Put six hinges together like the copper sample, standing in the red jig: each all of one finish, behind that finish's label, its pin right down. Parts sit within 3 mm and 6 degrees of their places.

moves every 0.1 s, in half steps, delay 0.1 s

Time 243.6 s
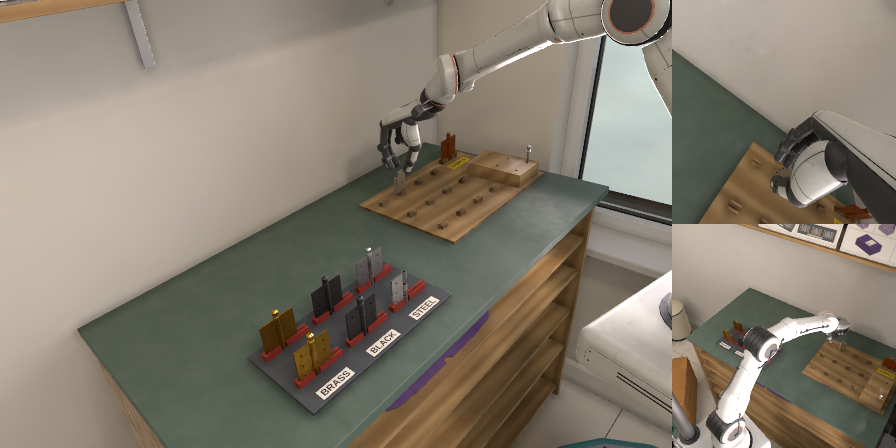C531 R525637544496600505430494572023t521544676i533588678m509589678r486557594l470556584e607536438

R514502567
R510506550
R503516528502502500500
R502522515
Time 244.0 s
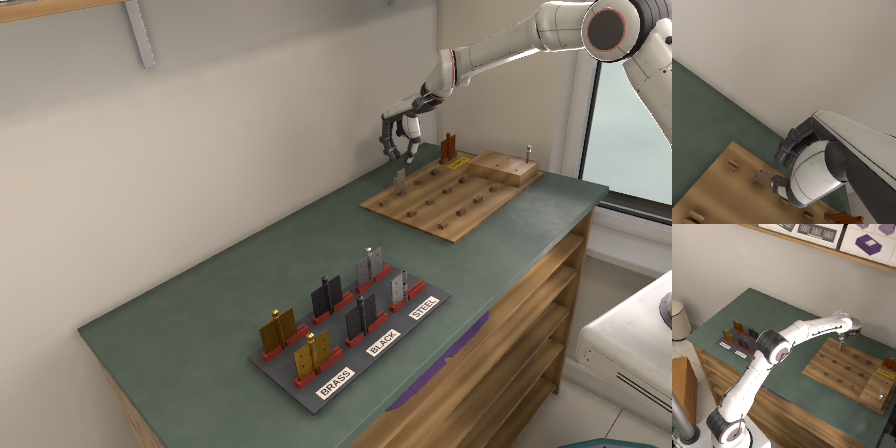C531 R527639558496600505431494572023t521544676i533588678m509589678r486557594l470556584e605544448

R501520504
R502510500
R501506496
hold
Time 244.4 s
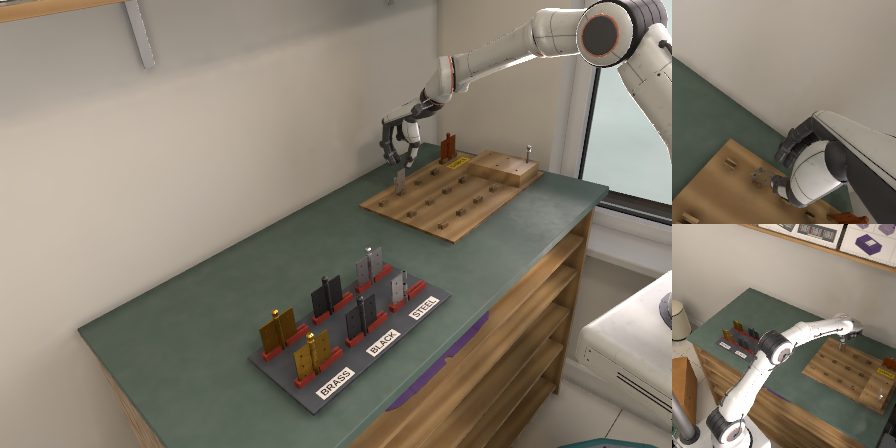C531 R527643559496600505431494572023t521544676i533588678m509589678r486557594l470556584e604546450

hold
hold
R502498499
hold
hold
R501498496
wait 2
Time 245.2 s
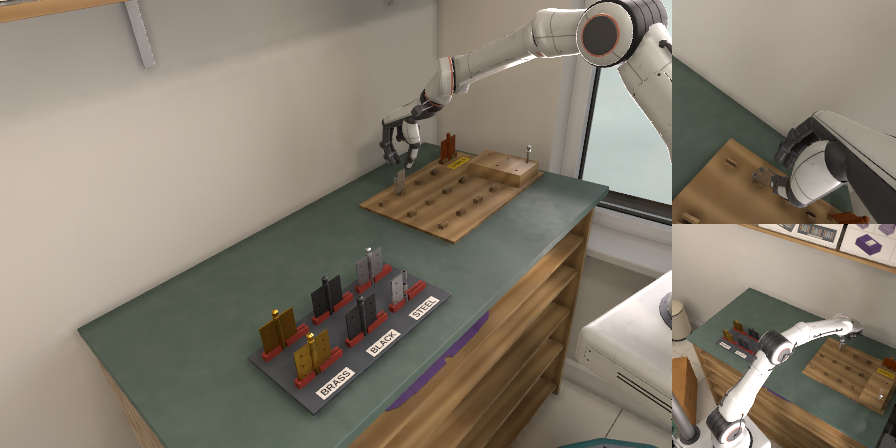C531 R527643559496600505431493572023t521544676i533588678m509589678r486557594l470556584e604546450

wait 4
R502508499t500505500i501495500m500495500
R502520499
R502528499i500495500m500495500
R502526500t500504500i500495500m500495500
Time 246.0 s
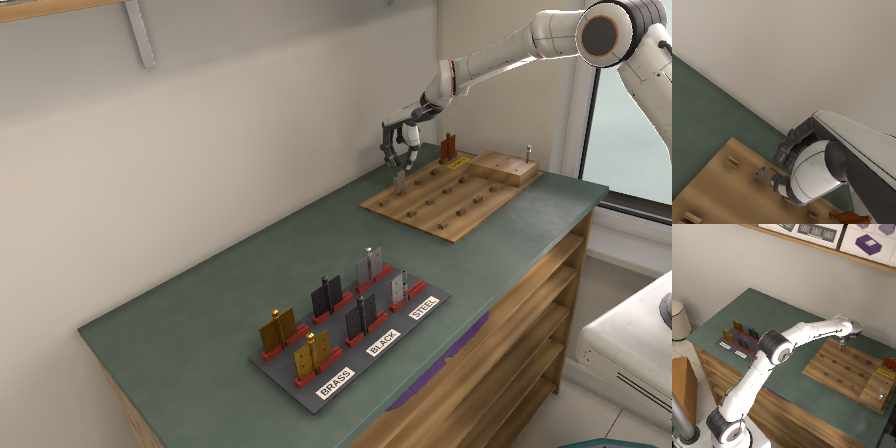C531 R527645558496600505431494572016t521548677i534585678m509585678r486557594l470556584e604547450

R502518500t500504500i500495500m500495500
R502510499t500504500i500495500m500494500
R502504499t500504500i500495500m500494500
Rt500504500i500495500m500494500
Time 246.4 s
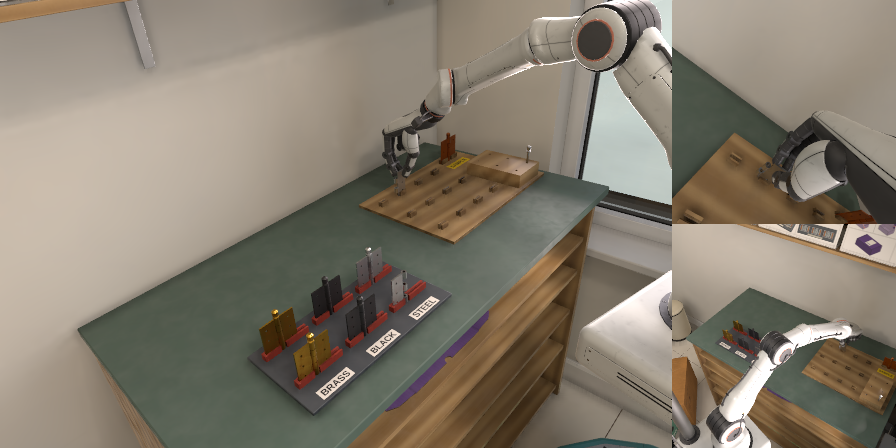C531 R527650559496600505431493572005t521552677i534579678m509579678r486557594l470556584e603548451

R500498498500498502500t500504500i500495500
Rt500504499i499498499m500498499
R502500499500500500500t501512496i498496498m500495497r500501497l500500497
Rt502519493i498493496m499492495r500500496l501500496
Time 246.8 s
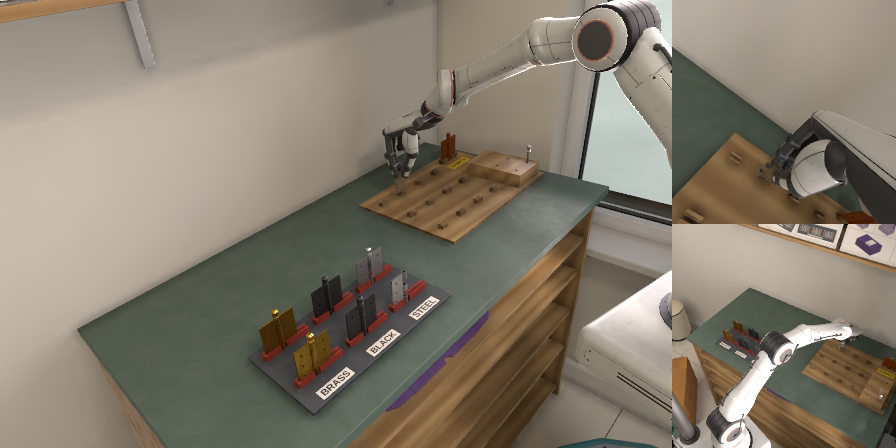C531 R527650559495600505430493572000t521554677i534575679m509575679r486557594l470556584e603548452

Rt502519493i498491497m499491495r500500496l501501496
Rt502519493i498490496m499490495r500500496l501501496
R502494499r500500496
R502482499r500500496l501501497
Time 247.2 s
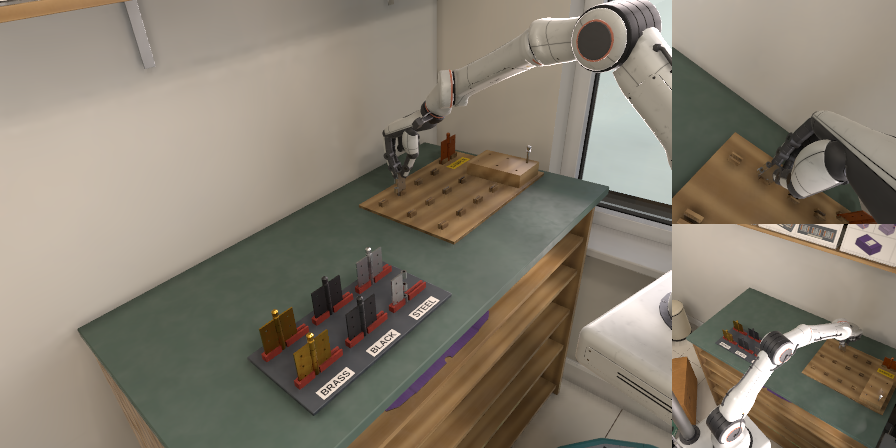C531 R527650559496600505431493572000t521556676i534575678m509575678r486557589l470557580e603548451

R502466499r499501496l500501497
R501446490
R499434479r500501496l500501497
R498444458
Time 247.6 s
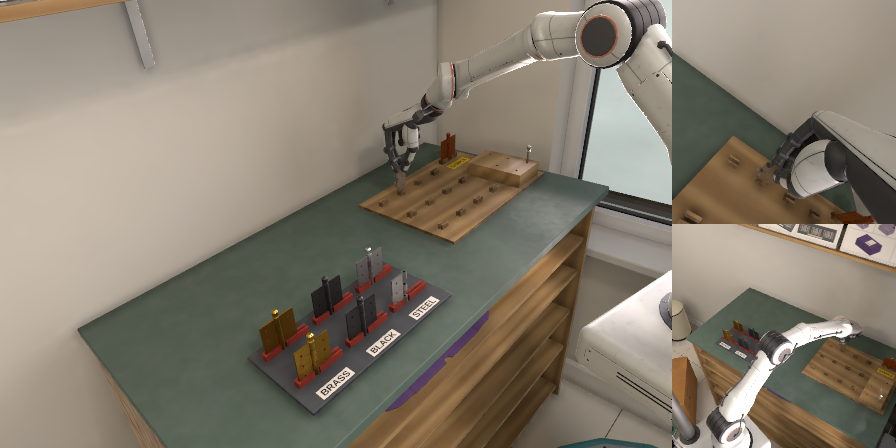C531 R527644558495600505431493572000t521556676i534575678m509575678r486558584l470558576e604546449

R497466437r500501497l500501497
R495486414
R495496398r499502498
R495502391
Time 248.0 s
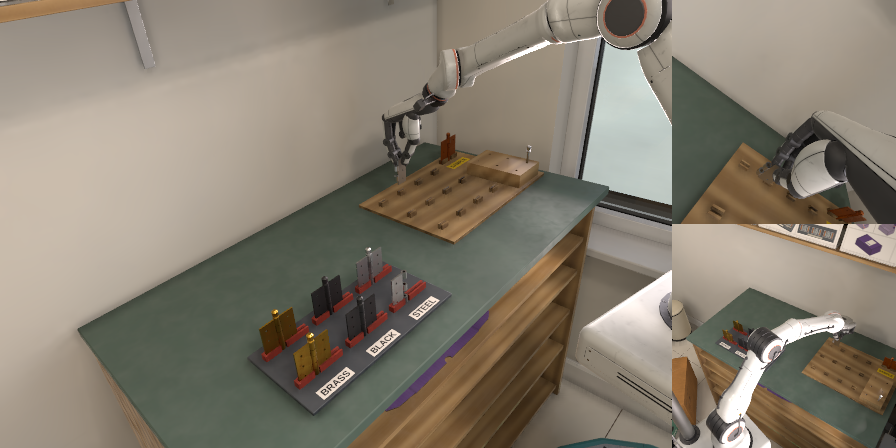C531 R526636545495600506431492572000t521556676i534575678m509575678r486558581l469559573e607537439

R493502391
R493502389r500502499
R495502391
R495502391
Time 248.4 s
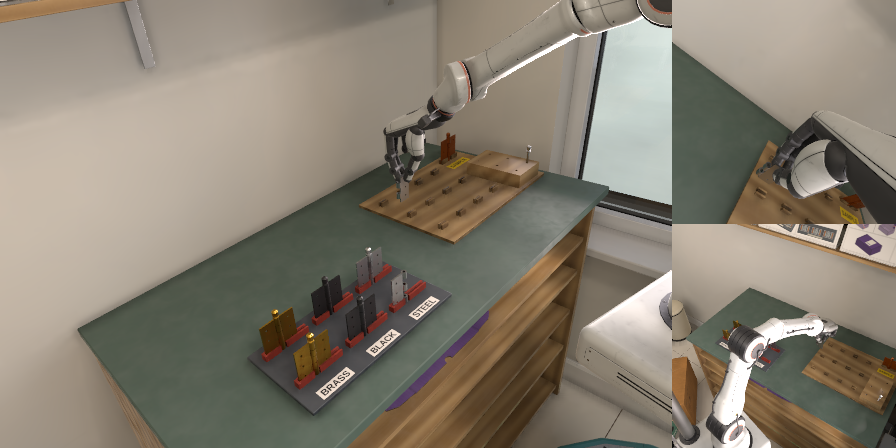C531 R525636521495600507431492572000t521556676i534575678m509575678r486560580l469559572e612527424

R493502391496500499500
R493500391
R493500389
R493502389
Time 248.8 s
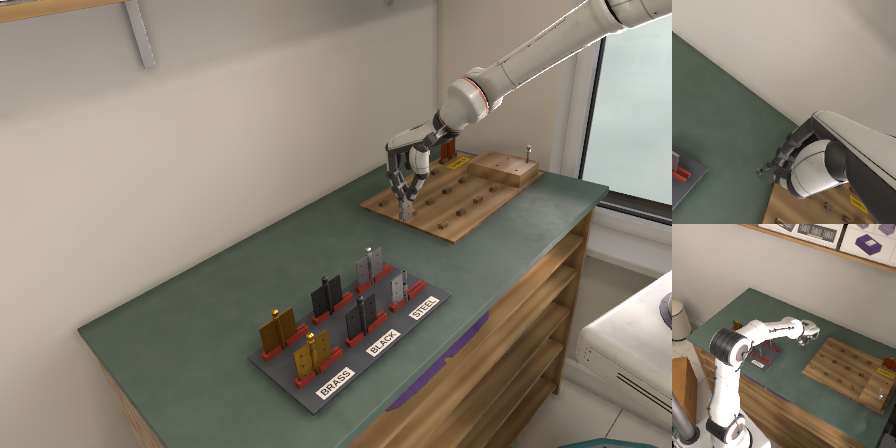C531 R524637497495600506431492572000t521556676i534575678m509575678r486561579l469559572e617522411

R491502388
R491504388
R493504389
R494504395
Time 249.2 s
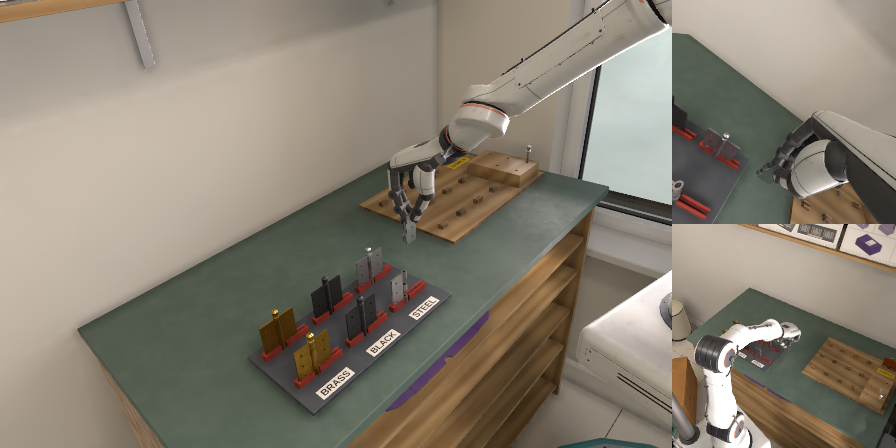C531 R523637473495600506431492572000t521556676i534575678m509575678r486561579l469559572e625519400

R493504405
R494508424
R497512446
R498522467
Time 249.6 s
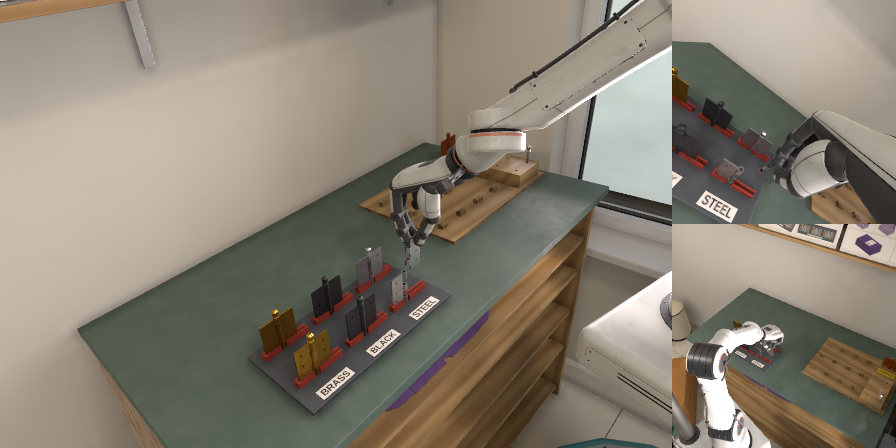C531 R522638454496600507431492572000t521556676i534575678m509575678r486561579l469559572e630519395

R500526484
R501522494
R500512498
R502506499
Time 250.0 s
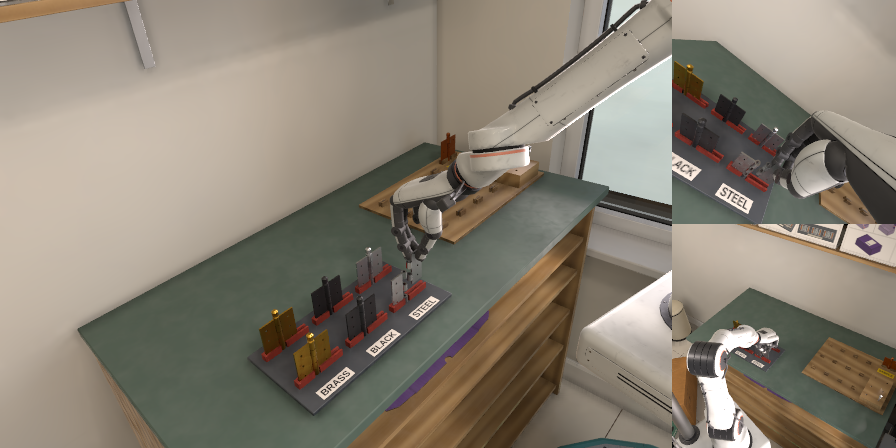C531 R522643448496600506431493572000t521556676i534575678m509575678r486561579l469559572e628519396

hold
hold
hold
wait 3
R502500500498500500500
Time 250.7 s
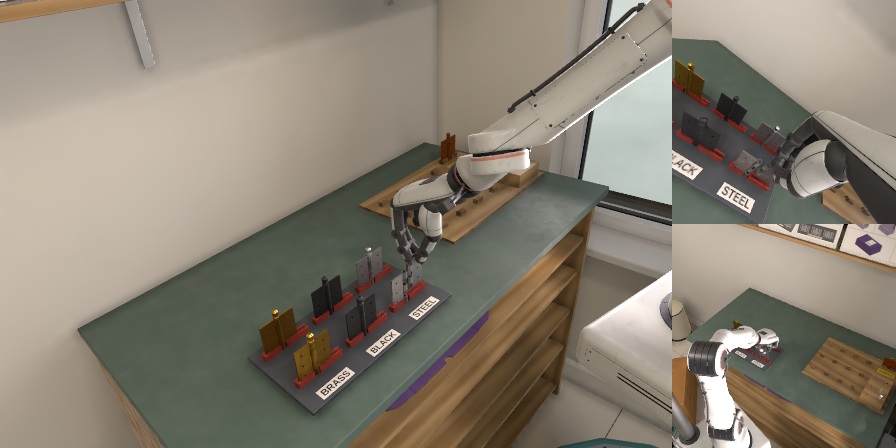C531 R522644448496600505431493572000t521556676i534575678m509575678r486561579l469559572e628519396

R500504500
R500508500500498500500
R500510498
R502510499500500500500
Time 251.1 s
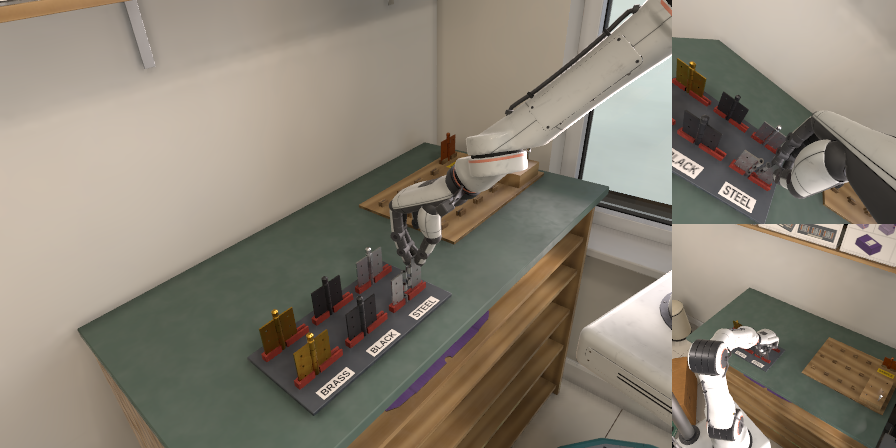C531 R521645448497600505430494572000t521556676i534575678m509575678r486561579l469559572e627519396

R502510500
R502510500
R502510500
R502508500
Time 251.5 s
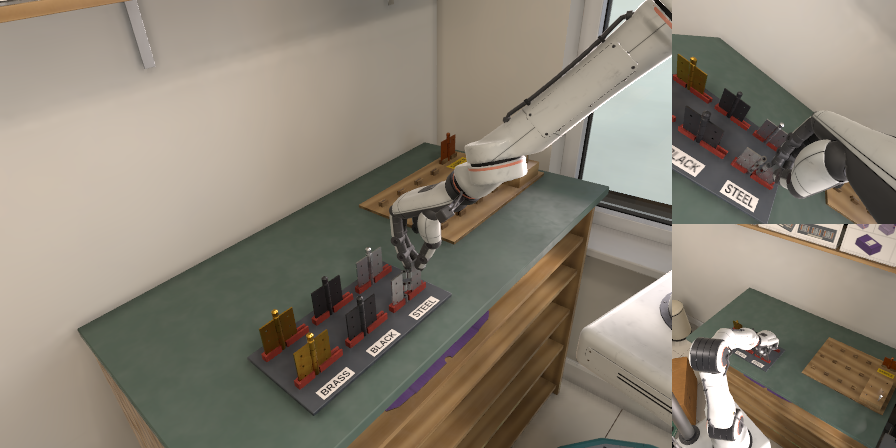C531 R521648448497600505431494572000t521556676i534575678m509575678r486561579l469559572e625519397

R502508500
R502508500
hold
R504498501
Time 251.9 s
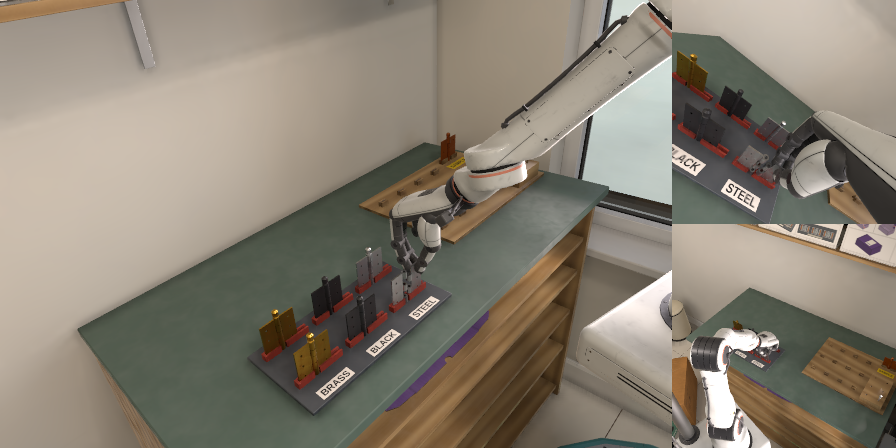C531 R521650448497600505431494572000t521556676i534575678m509575678r486561579l469559572e623519398

hold
R502498500
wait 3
R502498499t502519493i498492497m499489495
R500498498
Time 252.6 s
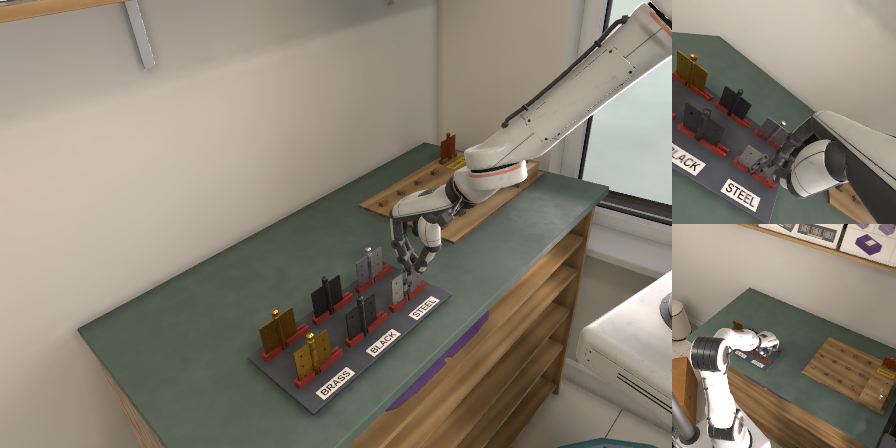C531 R521650448497600505431494572000t521556676i534575678m509575678r486561579l469559572e623519398

R497498495
R496498493
R494498492
R493498494
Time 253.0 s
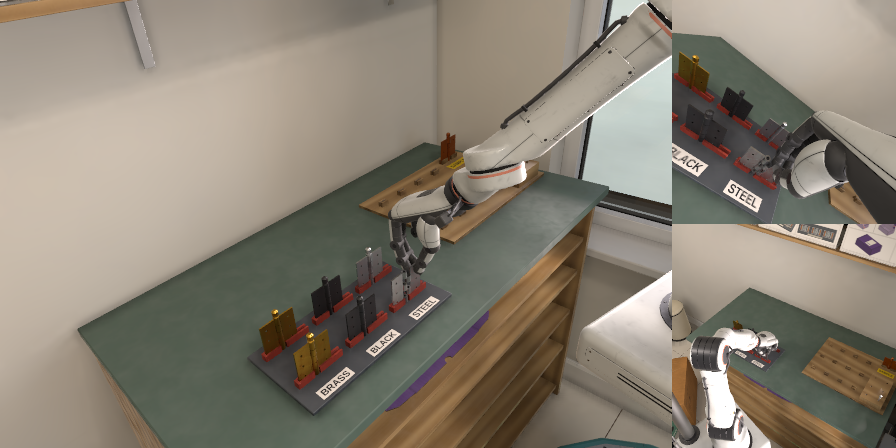C531 R520650447497600505431494572000t521556676i534575678m509575678r486561579l469559572e623519398

R495500495
R498500493
R497498495
hold
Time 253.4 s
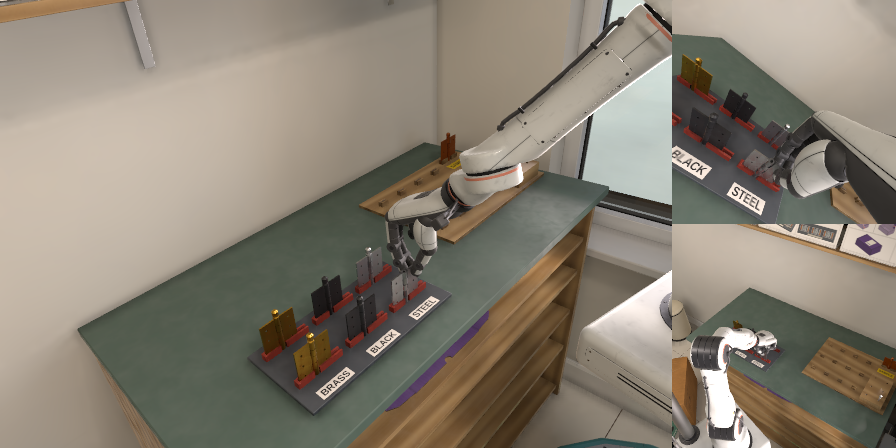C531 R519650445497600505431494572000t521556676i534575678m509575678r486561579l469559572e622520398

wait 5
R502500500
hold
hold
Rt501513496i499494498m499493497
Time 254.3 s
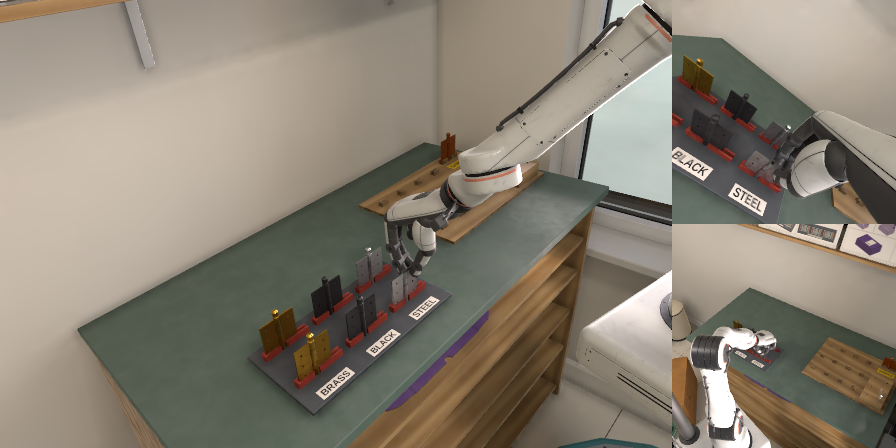C531 R518650445497600505431494572000t521556676i534575678m509575678r486561579l469559572e622520398

R502502500t500503499i500499499m500498499
Rt500499500i500501500m500501500
Rt500499500i500502500m500502500
Rt500498500i500502500m500502500
R502498500t500498500i500503500m500502500
R504484501t500493500i500507500m500509500r500499502l500499502
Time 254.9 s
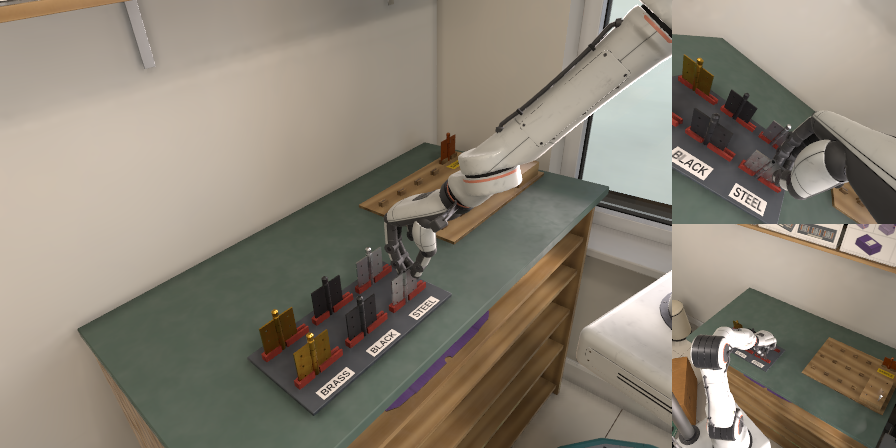C531 R518650445497600505431494572003t521553677i534578678m509577678r486561579l469559572e621520398

R504470501t500490500i500511500m500512500r500495505l501496504
R508464508t500493500r500499507l501497507
R518468519r500499505l501499505
R534478537r500499503l501500503
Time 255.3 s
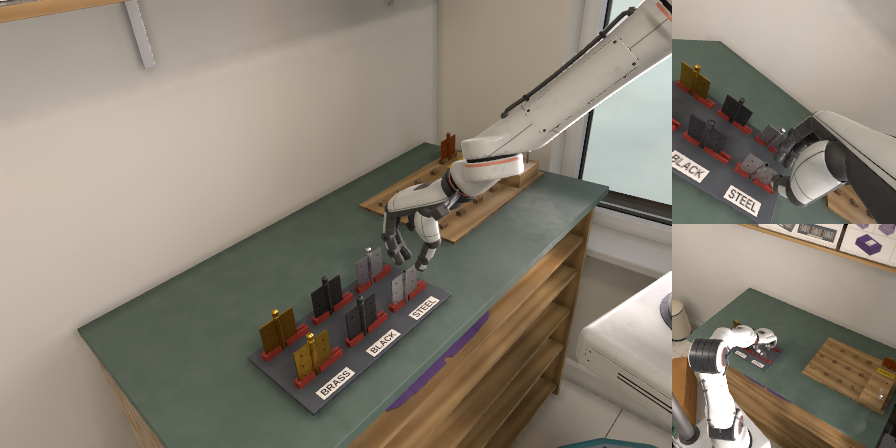C531 R519644446496600505431494572023t521545677i534588678m509589678r486558585l469556577e625519397

R549488558r499501505l500500502
R564492574r499501505l500500502
R569492577r500501505l500500502
R561492569l501500502
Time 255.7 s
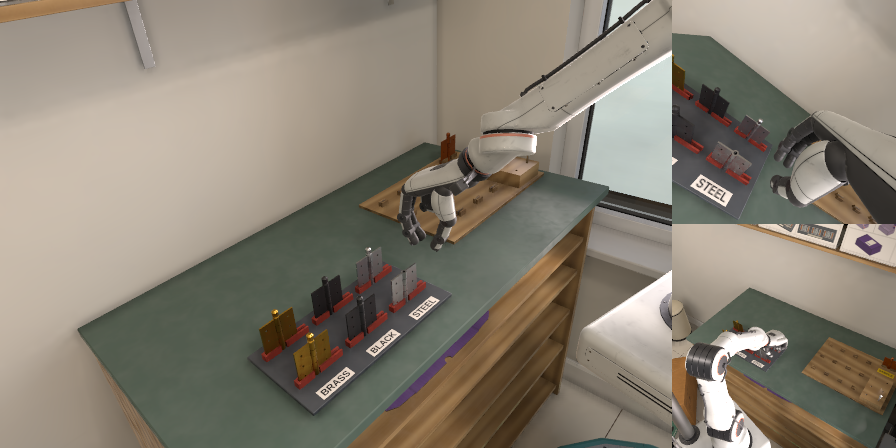C531 R530642460496600504430494572023t521544677i534589678m509589678r485559591l469556581e631519395

R553492561r500499502l501500502
R548492554r500499501l501500503
R545492551r500499501
R542494548
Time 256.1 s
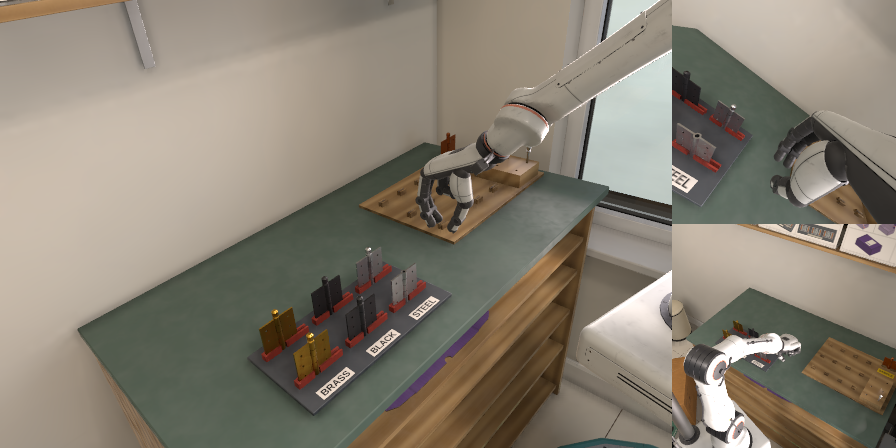C531 R541641473496600504431494572023t521544677i534589678m509589678r486558593l470556584e634518395

R540494545502500499500
R542494546
R544494546
R545496549
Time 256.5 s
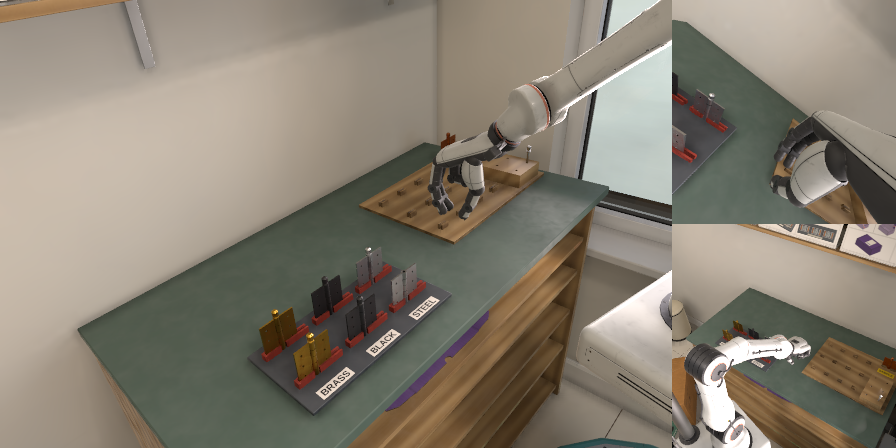C531 R549640483496600504431494572023t521544677i534589678m509589678r486558594l470556584e634518395

R545496551
R555496561
R566494574
R573494580
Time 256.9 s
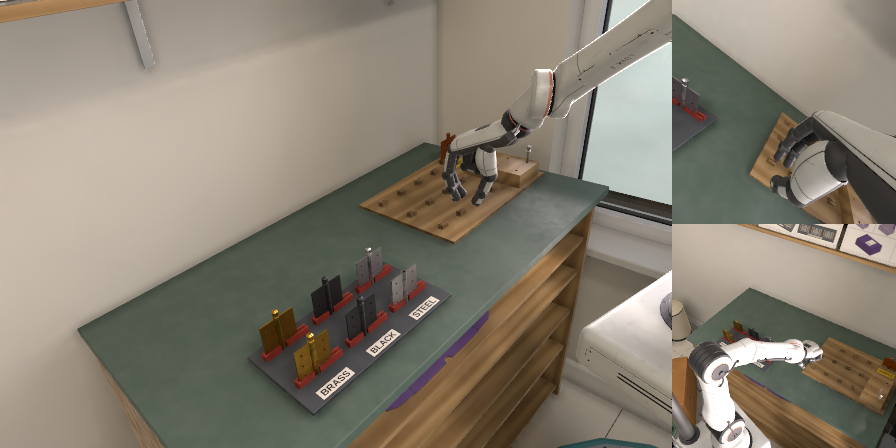C531 R560638495496600504430494572023t521544677i534589678m509589678r486558594l470556584e633519398

R573494580
R572494582
R572492582
R573492580
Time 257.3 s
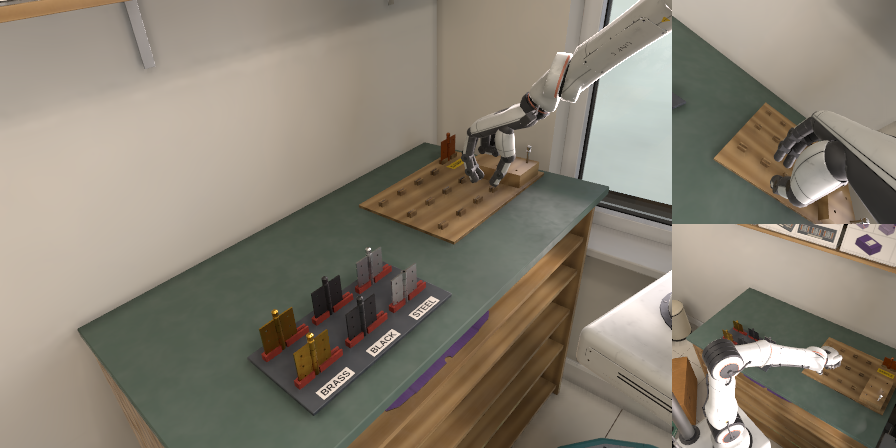C531 R575637514495600504430494571023t521544677i534589678m509589678r486558594l470556584e631520406

R573492580502502500500
R570492582
R570492582
R571492580
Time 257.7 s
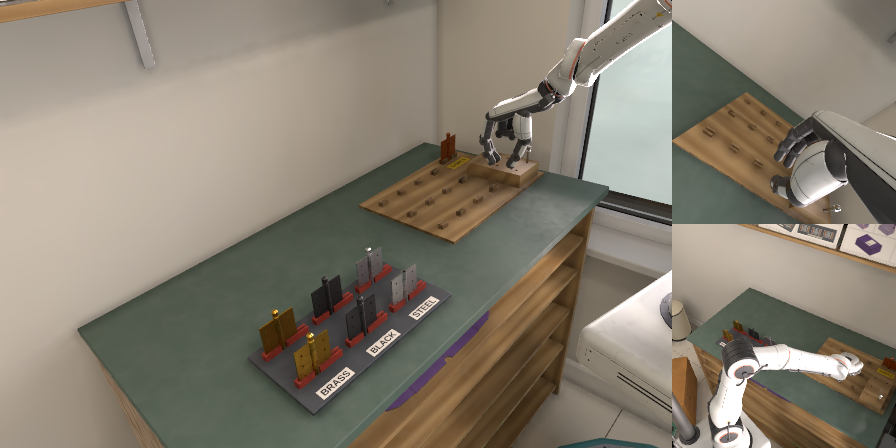C531 R590636533494600504431493572023t521544677i534589678m509589678r486558594l470556584e632522419

R571490578
R571490578
R571492580
R564492574
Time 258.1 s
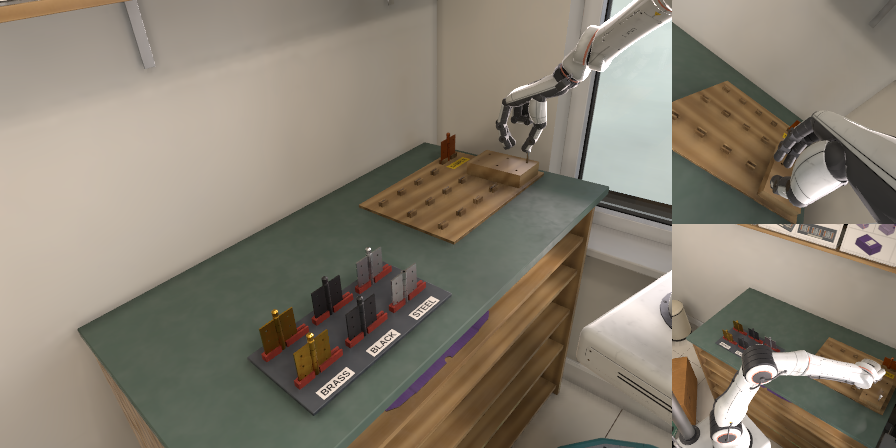C531 R605634551495600504431493572023t521544677i534589678m509589678r486558594l470556584e635528432

R559492569
R550496556
R536502538
R521510524
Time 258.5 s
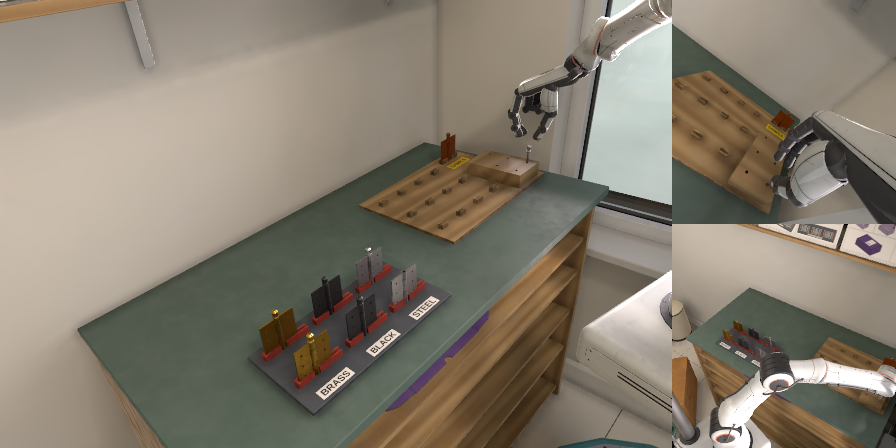C531 R617634565495600504431493572023t521544677i534589678m509589678r486558594l470556584e640535445

R511518513
R505520503
R502514499
hold
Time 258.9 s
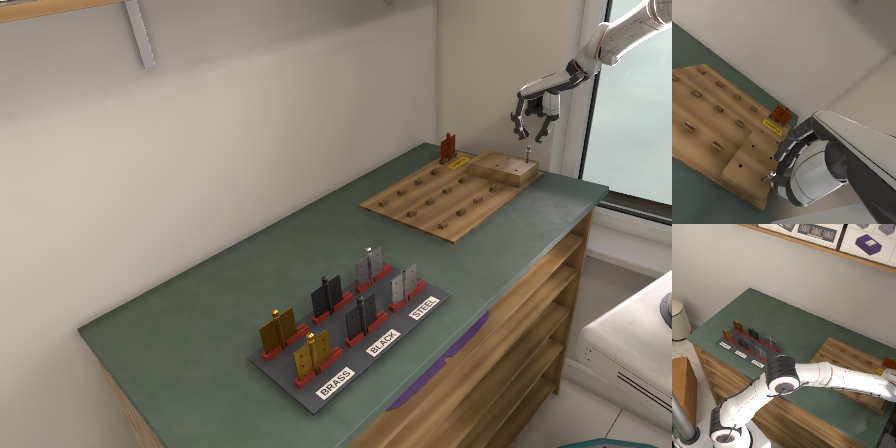C531 R620637568495600504431493572023t521544677i534589678m509589678r486558594l470556584e641538449

R499500498
hold
hold
hold
hold
